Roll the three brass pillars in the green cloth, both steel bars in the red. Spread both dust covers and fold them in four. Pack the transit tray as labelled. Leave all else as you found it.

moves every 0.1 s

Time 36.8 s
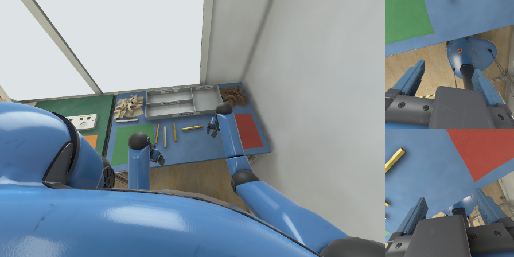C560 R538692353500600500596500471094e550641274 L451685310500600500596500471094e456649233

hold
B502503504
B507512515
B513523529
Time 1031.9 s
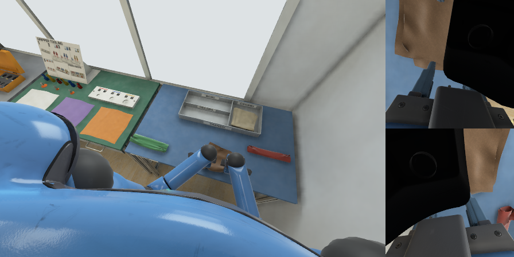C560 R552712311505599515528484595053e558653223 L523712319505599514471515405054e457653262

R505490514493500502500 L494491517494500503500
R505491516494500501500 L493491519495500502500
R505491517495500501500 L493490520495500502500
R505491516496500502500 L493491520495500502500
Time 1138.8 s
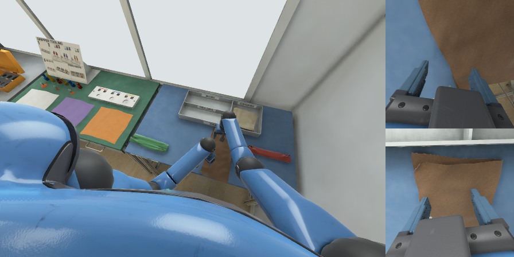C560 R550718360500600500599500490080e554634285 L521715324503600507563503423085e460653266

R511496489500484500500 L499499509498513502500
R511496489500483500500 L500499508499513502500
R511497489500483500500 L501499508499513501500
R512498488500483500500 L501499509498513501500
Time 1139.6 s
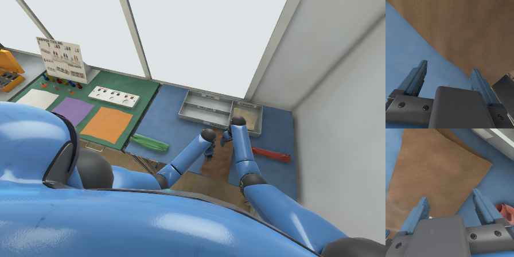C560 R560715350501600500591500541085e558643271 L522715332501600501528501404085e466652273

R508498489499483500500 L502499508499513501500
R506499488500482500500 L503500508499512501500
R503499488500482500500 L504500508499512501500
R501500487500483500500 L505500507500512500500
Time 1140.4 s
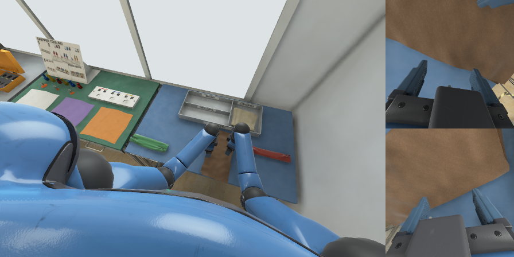C559 R562714339500600500557500582085e559648260 L526715339500600500492500400085e472650279

R499501488499483500500 L506500507500512500500
R499500488500483500500 L505501507500511500500
R499500489500485500500 L505500506501510500500
R499500491500488500500 L504500504501509500500
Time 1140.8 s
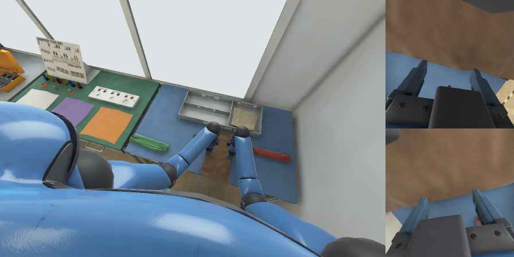C560 R561715334500600500536500593085e558650255 L528715341500600500475500403085e474649282

R499500493500491500500 L503500503500506500500
R500500495500494500500 L502500502500503500500
hold
R500500500 L500499500500501500500
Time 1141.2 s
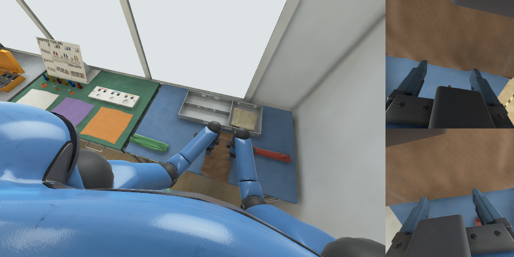C560 R561715332500600500529500596085e558650253 L529715342500600500471500404085e475648283

hold
L500500500
hold
R499501500 L501501500
R499503499 L501503500
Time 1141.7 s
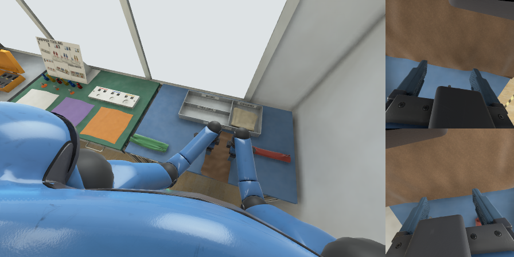C560 R561715333500600500529500596085e558650253 L529715342500600500471500404085e475648283

R498507499 L502507499
R496510498 L503509499
R496510498 L503510499
R497510498 L503510500
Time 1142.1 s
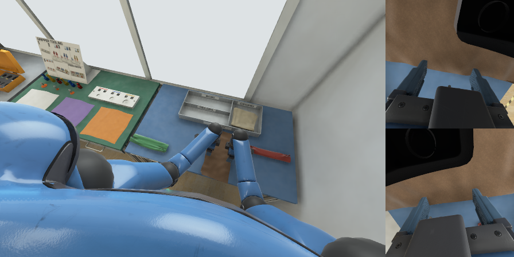C560 R560719332500600500529500596085e558650253 L530719342500600500471500404085e476647284

R498510499 L502510500
R498509499 L502509500
R499507500 L501507499
R500506500 L500506500
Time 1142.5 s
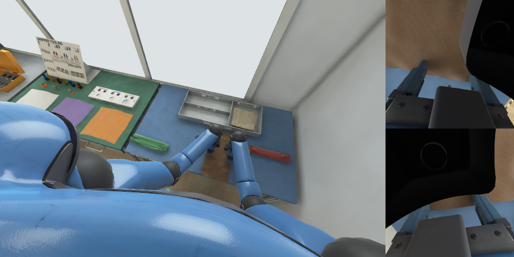C560 R559723331500600500529500596085e558650253 L531723342500600500471500404085e477647285

R500504500 L500504500
R500503500 L500502500
R500501500
hold
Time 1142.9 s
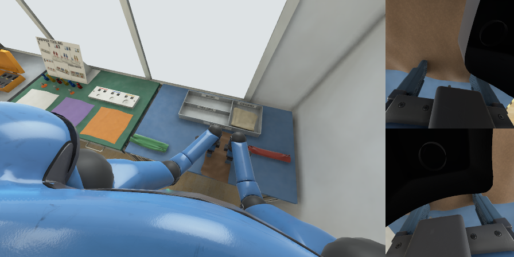C560 R559724332500600500529500596085e558650253 L531724342500600500471500404085e478647285

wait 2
L500501499
R500501500
R500503500 L500502500
R500504500 L500503500
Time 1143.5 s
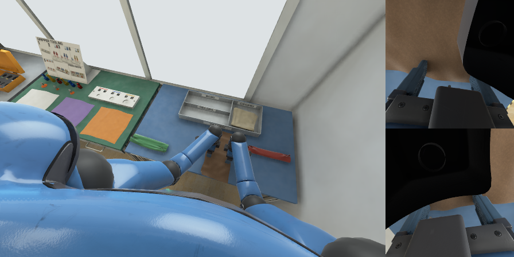C559 R559725332500600500529500596085e558650254 L531725342500600500471500404085e478647286

R500505500
hold
R500504500
hold
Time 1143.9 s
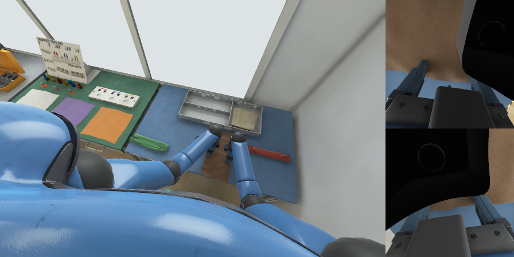C559 R560725332500600500529500596085e558650254 L531725342500600500471500404085e478647286

R500504499500500500495 L499503500500500499495
R500503499
hold
R500504500
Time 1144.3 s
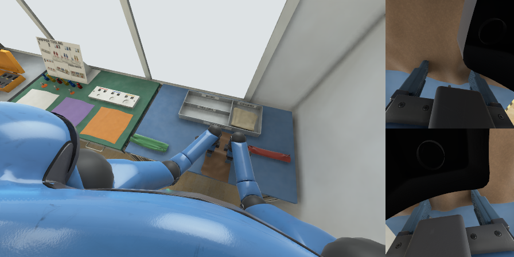C559 R559725332500600500529500596080e558650254 L531725342501600500471500404080e478647286

hold
hold
R500504500500500500495 L500504501500500500495
hold
R500504500500500500494 L500503500500500500495
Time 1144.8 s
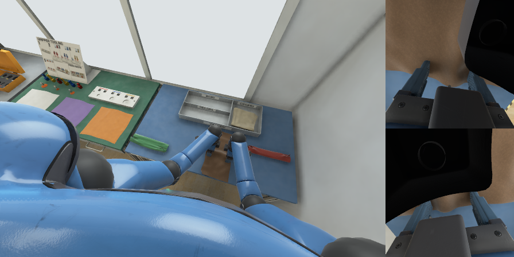C559 R559725332500600500529500596075e558650254 L531725342500600500471500404075e478647286

hold
hold
hold
R500503499500500500495 L500504500500500500495
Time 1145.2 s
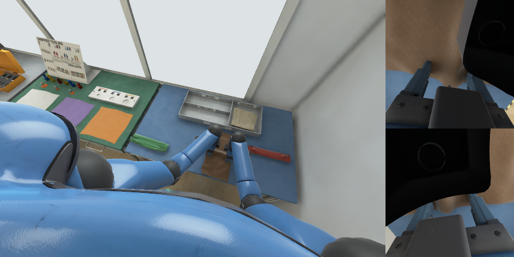C559 R559725332500600500529500596065e558650254 L531725342500600500471500404066e478647286

hold
R501504500 L499504500500500500497
L499503500
R500504500500500500495 L499503500500500500497
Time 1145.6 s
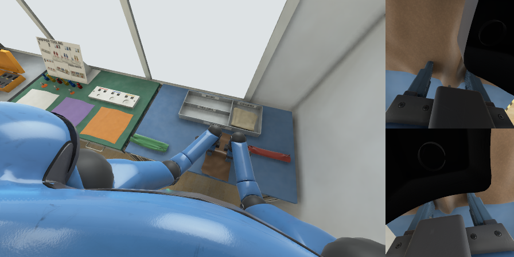C559 R559725332500600500529500596060e558650254 L531725342500600500471500404060e478647286

hold
R500504500499500500495 L500504501500500500495
hold
R500504499500500500497 L499504500500500500497
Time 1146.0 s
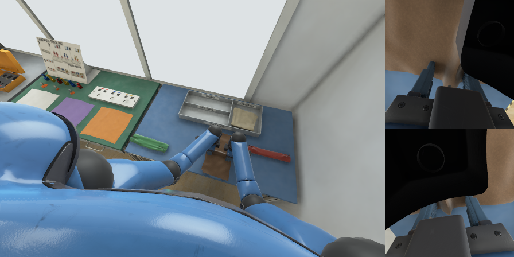C559 R559725332500600500529500596053e558650255 L531725342500600500471500404053e478647286

R500504499500500500490
R501504499500500500497 L499504500500500500497
hold
hold
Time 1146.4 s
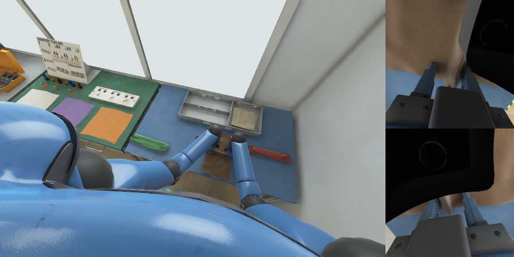C559 R560725332500600500529500596049e558650254 L531725342500600500471500404050e478647286

hold
R500504500499500500495 L500504500500500500495
hold
L499504500500500500497
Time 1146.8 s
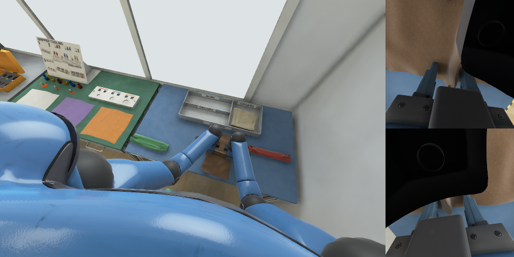C559 R559725332500600500529500596045e558650254 L531725342500600500471500404043e478647286

hold
R500505499500500500495 L499504500500500500497
hold
R500504499499500500494 L500504500500500500495
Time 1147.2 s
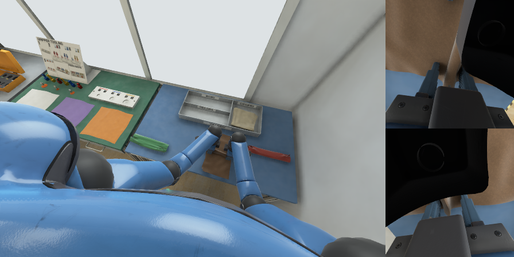C559 R559725332500600500529500596035e558650254 L531725342500600500471500404036e478647286

hold
L499505500500500500497
R500505499 L499504500
R500505499500500500495 L499504500500500500497
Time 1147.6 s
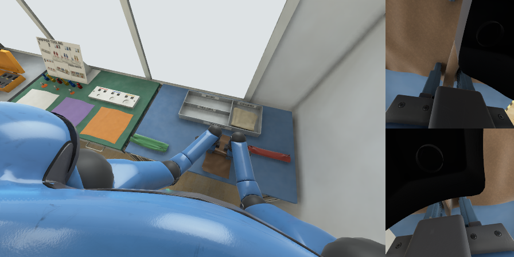C559 R559725333500600500529500596030e558650254 L531725342500600500471500404030e478647286

hold
R500505499499500500494 L500504501500500500494
hold
hold
hold
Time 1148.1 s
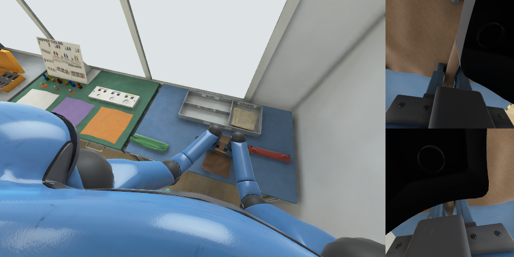C559 R559725333501600500529499596025e558650254 L531725342500600500471500404025e478647286

R501505499499500500495 L499504500500500500495
hold
R500504498499500500494 L499504500499500500495
hold
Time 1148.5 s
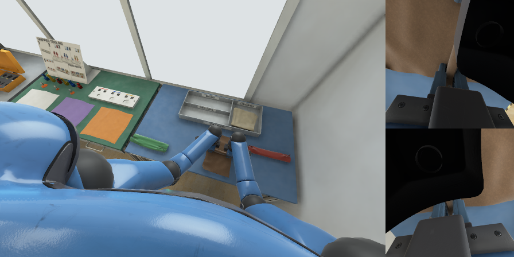C559 R559725333501600500529499596016e558650254 L531725342500600500471500404017e478647286

R500505498499500500492 L500504500500500500491
R500505498499500500492 L499504500500500500491
R500505498499500501494 L499504500500500500494
R500504498499500501494 L499504500500500500494
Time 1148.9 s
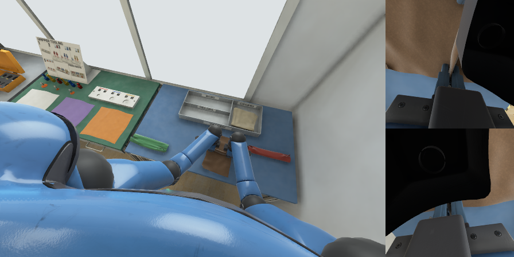C559 R559724333500600501529499596011e558650254 L531725342501600500471500404007e478647286

R501504498499500500495
R501505498499500500495
R501505498499499500495
hold
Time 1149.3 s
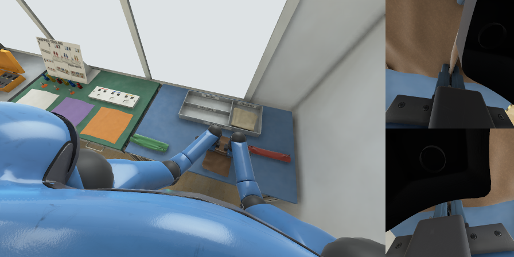C559 R559724333500600501528499596010e558650254 L531725342501600500471501404007e478647286

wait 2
R501504498
L499503499
R501504498 L499502499
R501503498 L499501500
R501502498
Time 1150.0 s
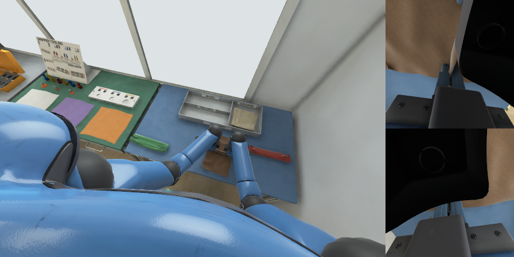C559 R559724332500600501528499596009e558650254 L531724342501600500471500404007e478647285

R501501498 L499500500
R501501498 L499498500
R501499498 L499496500
R501496498 L499494500
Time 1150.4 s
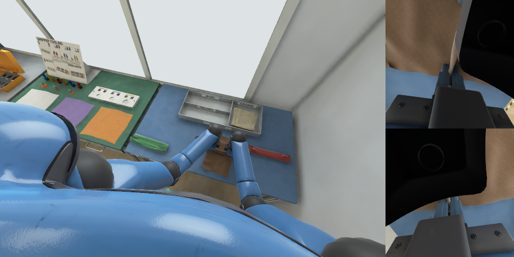C560 R559723332500600500528500596007e558650253 L531723342501600500471500404007e477647285

R501494498 L499492500
R501492499 L499490500
R501490499 L498489500
R501490500 L498490500
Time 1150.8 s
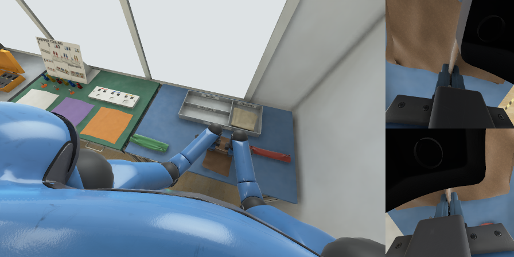C560 R559719332500600500528500596007e558650252 L531719342501600500471500404007e476648284

R501491500 L499491500
R501493500 L499494500
R501495499 L499496500
R501498499
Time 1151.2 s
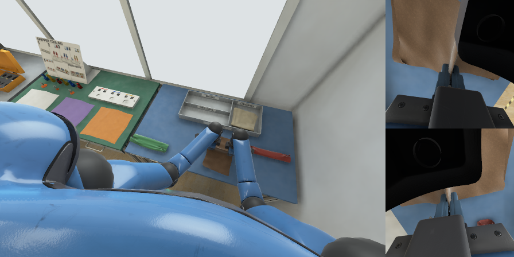C560 R559716332500600500528500596007e558650252 L531716342501600500471500404007e476648283

hold
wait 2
R501499500 L499498500
R501496500 L499496500
R501493500501500499500 L499494500501500500500
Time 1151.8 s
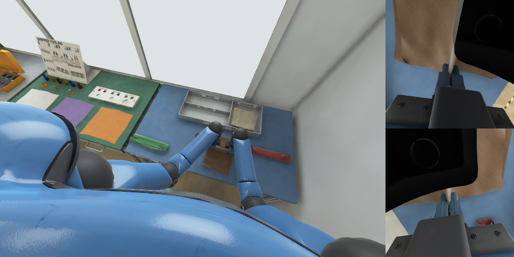C560 R560715332500600500528500596007e558650252 L531715342501600500471500404007e476648283

R501490499 L499491500
R501487499502500500500 L498487499502500500500
R501484500502501499500 L499483499503500500500
R501482500502501499500 L499482500503500499500
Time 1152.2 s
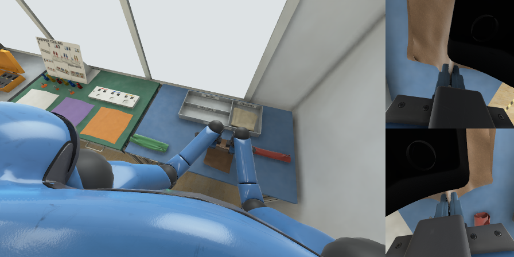C560 R560709332501600503529497596007e558651251 L531708341501600504471504404007e475649282

R500481500503500499500 L499482500502500499500
R500481501503500499500 L499481500503500499500
R501481501503500499500 L499481500504500499500
R502481502505500498500 L500481501505500499500
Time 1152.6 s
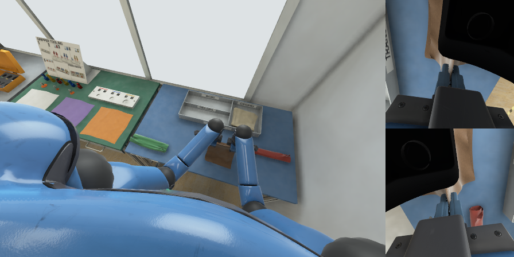C560 R560700333503600508529491595007e558651249 L530700341503600509471509405007e473649279

R502481502506500498500 L501481502506500499500
R501480503508500498500 L500481503508500498500
R502480504510500497500 L501481504509500497500
R502481505511500496500 L501480506511500497500
